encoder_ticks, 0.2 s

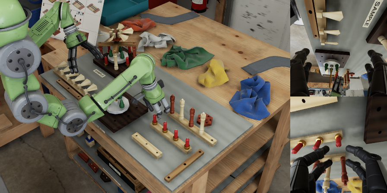R joints 9 -3 32 85 138 122 49, 541 -274 960, 26 -4 -96, 18 98 1, 36, tips 18 -28 147, 18 24 147, -18 23 147, -18 -23 146. L joints 10 -14 60 63 158 140 -48, 493 140 1007, 4 -50 -87, 100 9 0, 126, tips 18 74 147, 18 -74 147, -18 -74 147, -18 74 147. Torso joints 825. Base. Camera -177 -999 1885, 51 57 -64, 73 -68 -2
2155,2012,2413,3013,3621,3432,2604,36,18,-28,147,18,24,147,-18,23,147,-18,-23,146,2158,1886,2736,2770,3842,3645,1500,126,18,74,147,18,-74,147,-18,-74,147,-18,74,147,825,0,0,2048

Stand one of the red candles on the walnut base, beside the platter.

2155,2018,2387,3003,3643,3393,2622,22,18,-24,146,18,17,145,-18,17,145,-18,-17,145,2158,1886,2736,2770,3842,3645,1500,126,18,74,147,18,-74,147,-18,-74,147,-18,74,147,825,0,0,2048
